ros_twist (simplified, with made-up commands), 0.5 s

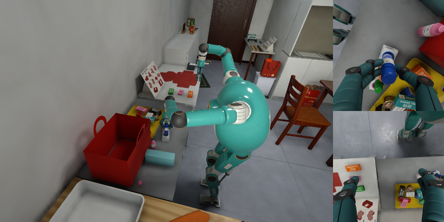R 298 -321 391, 0 0 -100, 0 100 0, 126, tips 0 -75 146, 12 74 147, -12 74 147. L 476 96 122, 6 2 -100, 86 51 6, 22, tips 0 20 145, 12 -18 146, -12 -19 146. Base. Camera 255 1112 986, 18 -80 -57, -97 -24 3

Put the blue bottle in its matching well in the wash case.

right_twist: {linear: {x: 0.000, y: 0.000, z: 0.000}, angular: {x: 0.00, y: 0.00, z: 0.00}}
right_gripper: {position: 0.126}
right_thumb: {thumb_x: 0.000, thumb_y: 0.000, thumb_z: 0.000}
right_index: {index_x: 0.000, index_y: 0.000, index_z: 0.000}
right_middle: {middle_x: 0.000, middle_y: 0.000, middle_z: 0.000}
left_twist: {linear: {x: 0.004, y: 0.001, z: -0.012}, angular: {x: -0.01, y: 0.00, z: 0.00}}
left_gripper: {position: 0.007}
left_thumb: {thumb_x: 0.000, thumb_y: 0.000, thumb_z: 0.000}
left_index: {index_x: 0.000, index_y: 0.000, index_z: 0.000}
left_middle: {middle_x: 0.000, middle_y: 0.000, middle_z: 0.000}
cmd_vel: {linear: {x: 0.000, y: 0.000}, angular: {z: 0.000}}
